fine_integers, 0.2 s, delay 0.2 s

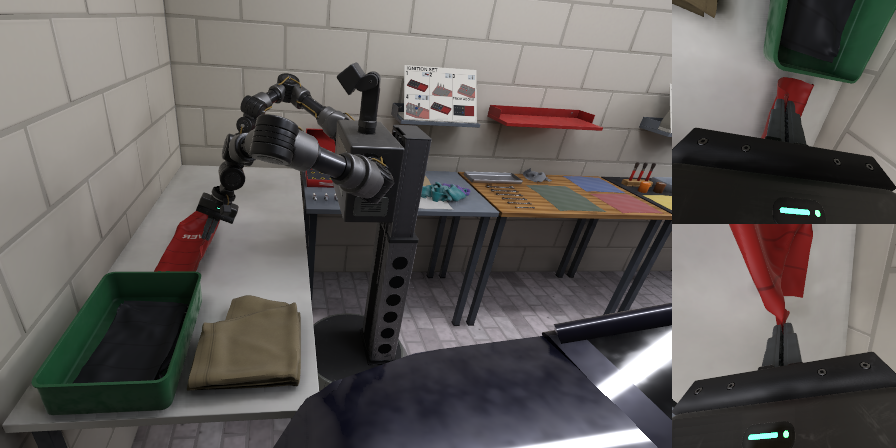R 570 -324 1011, 39 0 -92, 92 1 39, 2. L 569 269 1010, 39 9 -92, 92 0 39, 2. Base. Camera 342 1350 1626, -14 -88 -46, -99 12 7
56984,-32413,101125,19927,20066,4099,235,56909,26874,101048,20132,20535,5091,190,0,0,0

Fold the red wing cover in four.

52349,-32372,97822,20406,20560,3256,0,52275,26938,97836,20700,21031,4260,0,-2,-1,1
